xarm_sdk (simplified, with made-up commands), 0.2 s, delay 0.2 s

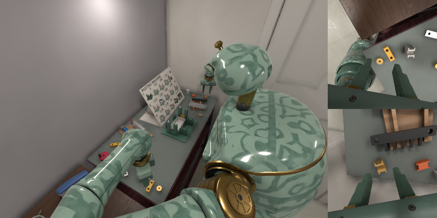R 342 -651 876, 4 -12 -99, 94 34 -1, 41. L 352 202 950, -1 0 -100, 77 -64 0, 41. Base. Camera 125 425 1514, 40 -69 -61, -88 -48 -3
right.set_servo_cartesian([342.5, -650.9, 876.0, -179.7, 7.1, 110.2])
right.set_gripper_position(315)
left.set_servo_cartesian([351.7, 202.2, 950.2, -179.8, 0.3, 49.9])
left.set_gripper_position(314)
base.move(0.0, 0.0, 0.0)

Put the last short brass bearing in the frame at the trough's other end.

right.set_servo_cartesian([340.0, -662.9, 852.2, -179.8, 8.1, 116.2])
left.set_servo_cartesian([352.0, 202.5, 950.0, -179.8, 0.3, 49.9])
